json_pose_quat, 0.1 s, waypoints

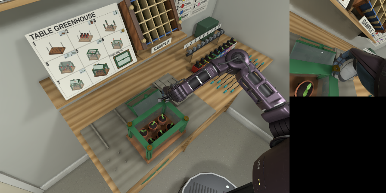R 549 -262 171, 0 -1 -100, 51 -86 1, 15, tips 12 25 104, 20 51 105, 6 54 105, -8 36 47, -18 35 43. Base. Camera 470 301 926, 20 -57 -80, -94 -35 2
{"arm": {"position": [0.549, -0.262, 0.171], "rotation": [0.004, 0.965, 0.262, 0.000], "gripper": 0.015, "thumb": [0.012, 0.025, 0.104], "index": [0.020, 0.051, 0.105], "middle": [0.006, 0.054, 0.105], "ring": [-0.008, 0.036, 0.047], "little": [-0.018, 0.035, 0.043]}, "base": [0.000, 0.000, 0.000]}

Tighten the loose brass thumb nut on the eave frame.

{"arm": {"position": [0.548, -0.263, 0.173], "rotation": [0.003, 0.959, 0.283, 0.000], "gripper": 0.001, "thumb": [0.013, 0.025, 0.104], "index": [0.020, 0.050, 0.105], "middle": [0.006, 0.053, 0.105], "ring": [-0.009, 0.035, 0.047], "little": [-0.017, 0.033, 0.044]}, "base": [0.000, 0.000, 0.001]}
